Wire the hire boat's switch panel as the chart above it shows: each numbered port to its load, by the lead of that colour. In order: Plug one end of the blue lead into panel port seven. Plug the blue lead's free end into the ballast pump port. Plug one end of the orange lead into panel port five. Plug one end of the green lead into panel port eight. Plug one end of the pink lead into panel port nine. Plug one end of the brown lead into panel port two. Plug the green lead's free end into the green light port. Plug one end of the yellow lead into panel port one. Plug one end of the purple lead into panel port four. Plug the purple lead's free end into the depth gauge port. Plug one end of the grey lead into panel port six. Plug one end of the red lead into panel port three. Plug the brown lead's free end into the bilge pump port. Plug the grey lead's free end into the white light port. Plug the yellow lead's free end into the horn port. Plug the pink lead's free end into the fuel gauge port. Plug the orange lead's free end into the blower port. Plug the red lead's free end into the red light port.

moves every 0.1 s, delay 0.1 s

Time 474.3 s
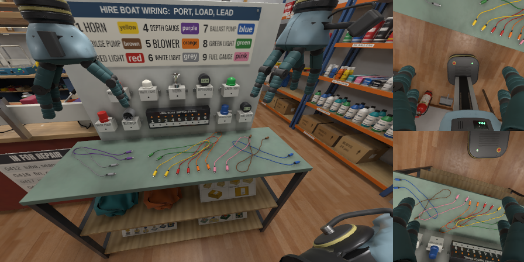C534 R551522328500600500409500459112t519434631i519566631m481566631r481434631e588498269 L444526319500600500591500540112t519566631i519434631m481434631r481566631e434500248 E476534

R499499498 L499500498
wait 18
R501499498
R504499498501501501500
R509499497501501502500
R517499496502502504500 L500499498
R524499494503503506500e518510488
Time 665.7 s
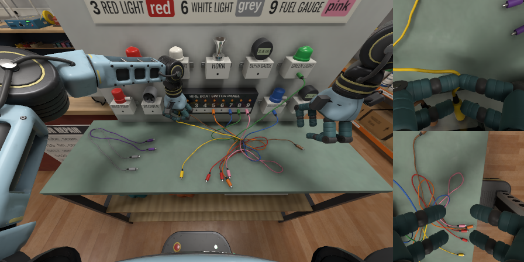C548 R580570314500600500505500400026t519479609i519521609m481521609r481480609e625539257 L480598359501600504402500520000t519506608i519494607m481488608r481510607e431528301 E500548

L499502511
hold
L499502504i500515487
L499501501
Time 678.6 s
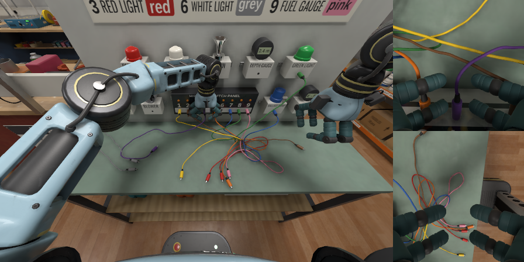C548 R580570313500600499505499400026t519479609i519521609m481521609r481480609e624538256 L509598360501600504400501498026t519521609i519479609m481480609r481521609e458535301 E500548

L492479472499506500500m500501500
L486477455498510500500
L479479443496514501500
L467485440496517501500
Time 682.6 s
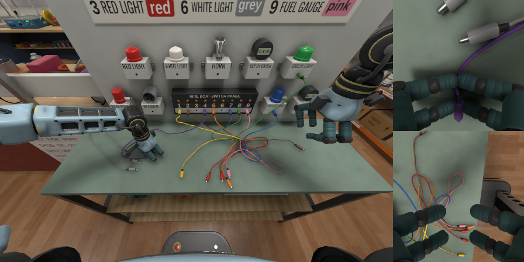C548 R580570314500600499505499400026t519479609i519521609m481521609r481480609e625539256 L450627331500600500418500558000t519505608i519492608m481489608r481512608e396541286 E500548

L499487498t500493495
L499470497
L498451493502501499500
L496436489503501498500
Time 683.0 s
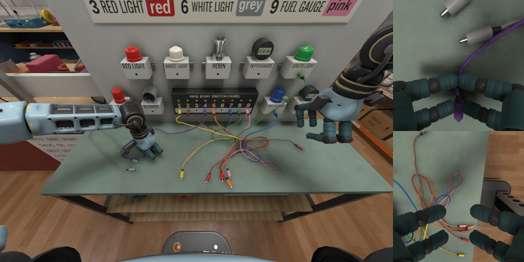C548 R580570313500600499505499400026t519479609i519521609m481521609r481480609e625539256 L450622330500600501419500558000t519505608i519492608m481489608r481512608e395540285 E500548

L495426486503502497500
L494421485504502497500e483480470
L494420484504502496500e486481471
L495419485505502496500e488483472
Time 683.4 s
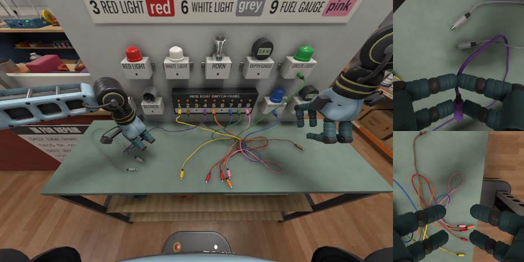C548 R580570313500600499505499400026t519479609i519521609m481521609r481480609e625539256 L448597326504600506420499560000t519505608i519492608m481489608r481511608e389533276 E500548

L495419486506502495500e490486474
L495419487508502494500e492488476
L495419488509502493500e493489478
L495419488509502492500e496489481
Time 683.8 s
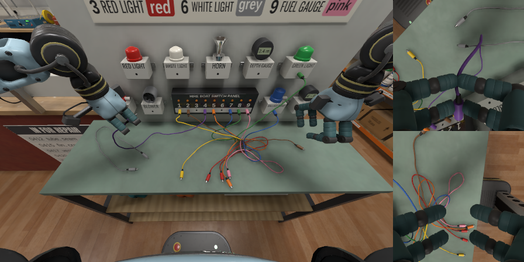C548 R580570314500600499505499400026t519479609i519521609m481521609r481480609e625539256 L447570322510598514421499561000t519505608i519492608m481489608r481511608e384528266 E500548

L496419488509502492500e499487485
L496419488509501492500e502485488
L496419488510501492500e504483490
L496426489509501492500
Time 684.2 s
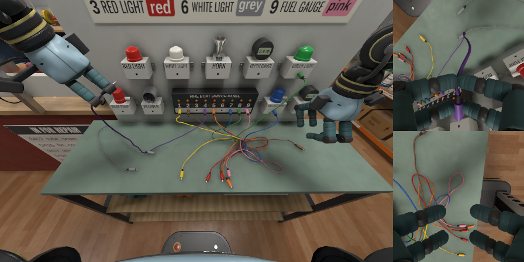C548 R580570314500600499505499400026t519479609i519521609m481521609r481480609e625538256 L446542319520595525422500562000t519505608i519492608m481489608r481511608e384524260 E500548

L497439491507501494500
L498458493505501496500
L499477496
hold
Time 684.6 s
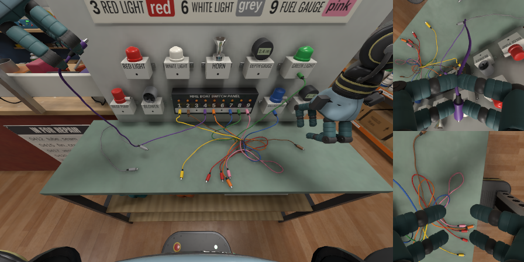C548 R580570314500600499505499400026t519479609i519521609m481521609r481480609e625539256 L445524317526591532422500563000t519505608i519493608m481489608r481511608e385519258 E500548

hold
hold
hold
hold
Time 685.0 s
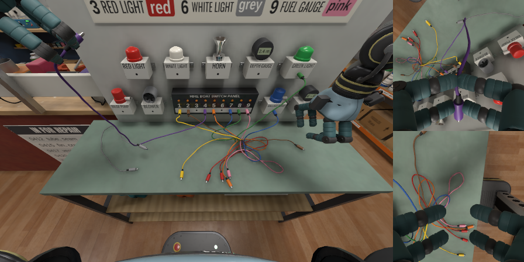C548 R580570314500600499505499400026t519479609i519521609m481521609r481480609e625538256 L445522317527591533423500563000t519505608i519493608m481489608r481511608e386519258 E500548

hold
hold
hold
hold
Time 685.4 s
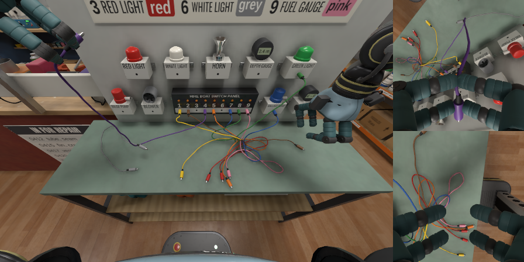C548 R580570314500600499505499400026t519479609i519521609m481521609r481480609e625538256 L445522317527591533423500563000t519505608i519492608m481489608r481511608e386519258 E500548

hold
hold
hold
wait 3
L498492500502499498500
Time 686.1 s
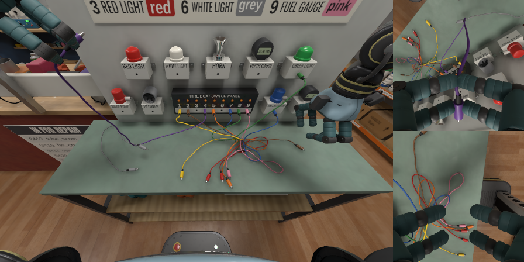C548 R580570314500600499505499400026t519479609i519521609m481521609r481480609e625539256 L445522317527591533423500563000t519505608i519492608m481489608r481511608e386519258 E500548

L497484501504498497500
L494472503507497494500
L492464505510496493500
L491457506512495491500
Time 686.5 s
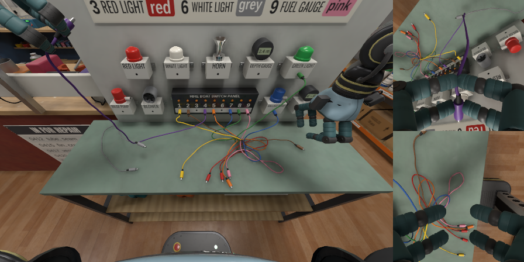C548 R580570314500600499505499400026t519479609i519521609m481521609r481480609e625539256 L444516318530588538421500561000t519505608i519492608m481489608r481511608e386518258 E500548

L490454506513495491500
L490454506513495491500e504490494
L491456507512495492500
L492463506511495493500
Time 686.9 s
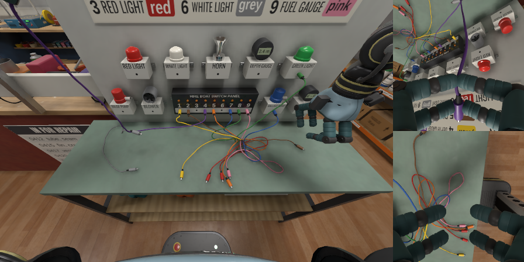C548 R580570314500600499505499400026t519479609i519521609m481521609r481480609e625539256 L441502320535579550418500558000t519505608i519492608m481489608r481511608e387516256 E500548

L494471504508496495500
L497483501505498497500
L498492500
hold
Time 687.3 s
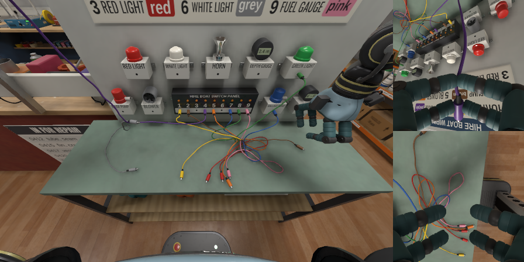C548 R580570314500600499505499400026t519479609i519521609m481521609r481480609e625538256 L439491322538571559416500554000t519505608i519493608m481489608r481511608e388513256 E500548

hold
hold
hold
hold
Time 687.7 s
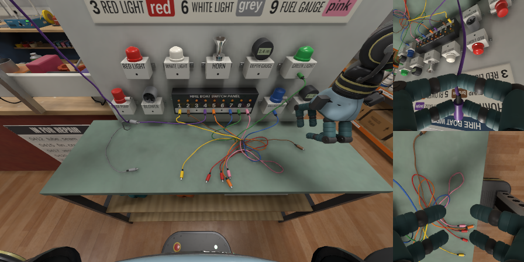C548 R580570314500600499505499400026t519479609i519521609m481521609r481480609e625538256 L438491323538571559416500554000t519505608i519493608m481489608r481511608e388513255 E500548

hold
L501499498
hold
hold
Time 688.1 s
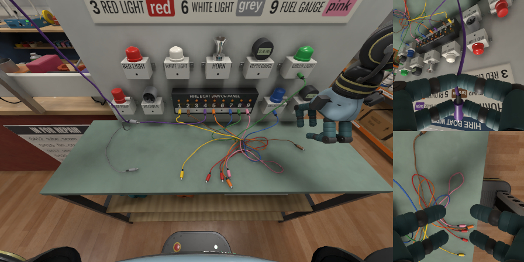C548 R580570314500600499505499400026t519479609i519521609m481521609r481480609e625539256 L439491323538571559416500554000t519505608i519493608m481489608r481511608e388513255 E500548

hold
hold
L500500499
hold
